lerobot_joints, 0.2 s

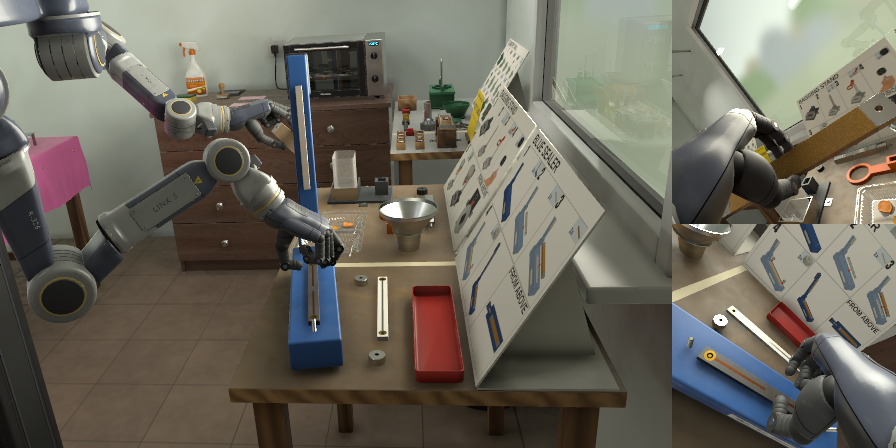R joints -35 16 15 99 -16 -79 19, 494 -66 96, 0 0 -100, 100 -1 0, 15, tips 17 26 107, 17 68 108, 6 43 74, -10 40 66, -22 39 60. L joints 94 85 -134 121 -46 -54 125, 459 378 220, 68 17 -71, -69 -18 -70, 27, tips 15 -25 124, 24 -67 125, 7 -68 125, -10 -43 56, -22 -42 51. Torso joints 635. Base. Camera 511 -1008 554, 3 93 -37, 100 -6 -7
{"right_j1.pos": -35.4, "right_j2.pos": 15.8, "right_j3.pos": 14.5, "right_j4.pos": 99.1, "right_j5.pos": -16.4, "right_j6.pos": -79.3, "right_j7.pos": 18.7, "right_grip.pos": 16, "right_thumb_x.pos": 17.1, "right_thumb_y.pos": 25.9, "right_thumb_z.pos": 106.5, "right_index_x.pos": 17.1, "right_index_y.pos": 68.4, "right_index_z.pos": 107.6, "right_middle_x.pos": 6.1, "right_middle_y.pos": 43.5, "right_middle_z.pos": 73.9, "right_ring_x.pos": -9.8, "right_ring_y.pos": 40.2, "right_ring_z.pos": 66.1, "right_little_x.pos": -21.5, "right_little_y.pos": 39.3, "right_little_z.pos": 59.7, "left_j1.pos": 94.4, "left_j2.pos": 84.9, "left_j3.pos": -133.6, "left_j4.pos": 121.1, "left_j5.pos": -45.6, "left_j6.pos": -54.2, "left_j7.pos": 125.0, "left_grip.pos": 28, "left_thumb_x.pos": 15.5, "left_thumb_y.pos": -25.5, "left_thumb_z.pos": 124.1, "left_index_x.pos": 24.1, "left_index_y.pos": -67.2, "left_index_z.pos": 124.9, "left_middle_x.pos": 6.5, "left_middle_y.pos": -67.5, "left_middle_z.pos": 124.7, "left_ring_x.pos": -10.4, "left_ring_y.pos": -42.6, "left_ring_z.pos": 55.8, "left_little_x.pos": -22.0, "left_little_y.pos": -42.0, "left_little_z.pos": 50.6, "t1.pos": 635.1, "forward.pos": 0.0, "left.pos": 0.0, "turn_left.pos": 0.0}

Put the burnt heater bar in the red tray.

{"right_j1.pos": -35.1, "right_j2.pos": 13.8, "right_j3.pos": 14.7, "right_j4.pos": 96.9, "right_j5.pos": -16.0, "right_j6.pos": -75.3, "right_j7.pos": 19.6, "right_grip.pos": 15, "right_thumb_x.pos": 16.9, "right_thumb_y.pos": 26.2, "right_thumb_z.pos": 106.6, "right_index_x.pos": 16.6, "right_index_y.pos": 68.4, "right_index_z.pos": 107.6, "right_middle_x.pos": 6.1, "right_middle_y.pos": 43.5, "right_middle_z.pos": 74.1, "right_ring_x.pos": -9.8, "right_ring_y.pos": 40.2, "right_ring_z.pos": 66.2, "right_little_x.pos": -21.3, "right_little_y.pos": 39.3, "right_little_z.pos": 60.2, "left_j1.pos": 94.4, "left_j2.pos": 84.9, "left_j3.pos": -133.6, "left_j4.pos": 121.1, "left_j5.pos": -45.5, "left_j6.pos": -54.2, "left_j7.pos": 125.0, "left_grip.pos": 13, "left_thumb_x.pos": 16.3, "left_thumb_y.pos": -42.8, "left_thumb_z.pos": 120.0, "left_index_x.pos": 22.8, "left_index_y.pos": -57.8, "left_index_z.pos": 122.3, "left_middle_x.pos": 6.1, "left_middle_y.pos": -59.3, "left_middle_z.pos": 121.8, "left_ring_x.pos": -10.7, "left_ring_y.pos": -42.9, "left_ring_z.pos": 55.5, "left_little_x.pos": -21.3, "left_little_y.pos": -41.2, "left_little_z.pos": 51.2, "t1.pos": 635.1, "forward.pos": -0.2, "left.pos": -0.1, "turn_left.pos": 0.0}
